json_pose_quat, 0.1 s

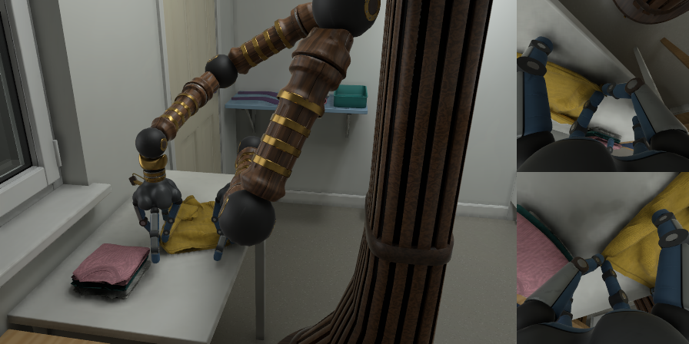R 568 111 856, -1 0 -100, -97 -24 1, 0, tips 0 -10 182, 115 0 177, 0 7 183, -116 0 177. L 385 42 825, 24 9 -97, -97 5 -24, 0, tips 0 11 174, 116 0 176, 2 -8 172, -116 0 177. Base. Camera 85 1178 1521, 17 -91 -38, -98 -18 -1
{"right": {"position": [0.568, 0.111, 0.856], "rotation": [0.003, 0.789, -0.615, -0.001], "gripper": 0.000, "thumb": [0.000, -0.010, 0.182], "index": [0.115, 0.000, 0.177], "middle": [0.000, 0.007, 0.183], "ring": [-0.116, 0.000, 0.177]}, "left": {"position": [0.385, 0.042, 0.825], "rotation": [0.121, -0.686, 0.715, -0.051], "gripper": 0.000, "thumb": [0.000, 0.011, 0.174], "index": [0.116, 0.000, 0.176], "middle": [0.002, -0.008, 0.172], "ring": [-0.116, 0.000, 0.177]}, "base": [0.000, 0.000, 0.000]}

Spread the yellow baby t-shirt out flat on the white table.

{"right": {"position": [0.559, 0.108, 0.856], "rotation": [0.010, 0.766, -0.642, -0.003], "thumb": [0.000, 0.022, 0.159], "index": [0.116, 0.000, 0.177], "middle": [0.000, -0.039, 0.149]}, "left": {"position": [0.385, 0.043, 0.825], "rotation": [0.138, -0.684, 0.714, -0.054], "thumb": [0.000, -0.005, 0.163], "index": [0.116, 0.000, 0.177], "middle": [0.000, 0.014, 0.156]}}
